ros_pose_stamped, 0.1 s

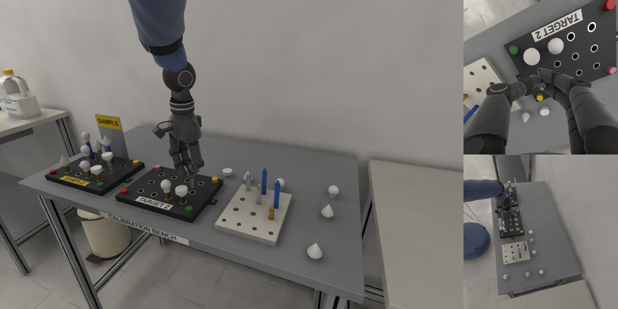R 606 -422 105, 4 5 -100, 42 90 6, 1, tips 0 -13 176, 15 6 176, -15 15 179. Base. Camera 101 -799 462, 81 38 -45, 42 -91 -2
pose: {position: {x: 0.6056, y: -0.4217, z: 0.1048}, orientation: {x: 0.217, y: 0.976, z: 0.026, w: 0.012}}
gripper: {position: 0.0006}
thumb: {thumb_x: 0.0000, thumb_y: -0.0130, thumb_z: 0.1760}
index: {index_x: 0.0152, index_y: 0.0056, index_z: 0.1758}
middle: {middle_x: -0.0152, middle_y: 0.0146, middle_z: 0.1786}
base: {forward: 0.0000, left: 0.0000, turn_left: 0.000}

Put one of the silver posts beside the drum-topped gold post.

pose: {position: {x: 0.6053, y: -0.4204, z: 0.0955}, orientation: {x: 0.217, y: 0.976, z: 0.031, w: 0.011}}
gripper: {position: 0.0000}
thumb: {thumb_x: 0.0000, thumb_y: -0.0071, thumb_z: 0.1736}
index: {index_x: 0.0152, index_y: 0.0053, index_z: 0.1757}
middle: {middle_x: -0.0152, middle_y: 0.0052, middle_z: 0.1751}
base: {forward: 0.0000, left: 0.0002, turn_left: 0.000}
